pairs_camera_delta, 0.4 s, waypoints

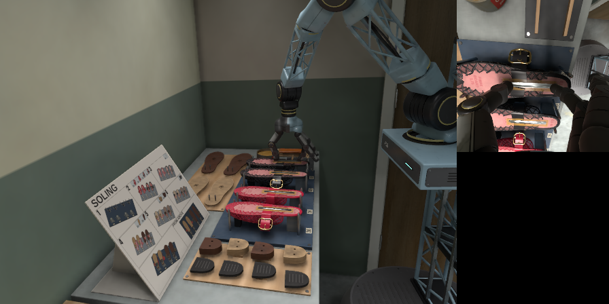R 254 17 1437, 6 94 33, 97 2 -23, 74, tips 0 -52 176, 30 111 168, 0 45 178, -30 111 168. Camera 604, -6 -94 -33

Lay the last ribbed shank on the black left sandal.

position x=-1 y=+0 z=-1 grip=-1 thumb thumb_x=+0 thumb_y=-2 thumb_z=+0 index index_x=+0 index_y=+3 index_z=-2 middle middle_x=+0 middle_y=+1 middle_z=+0 ring ring_x=+0 ring_y=+10 ring_z=-7
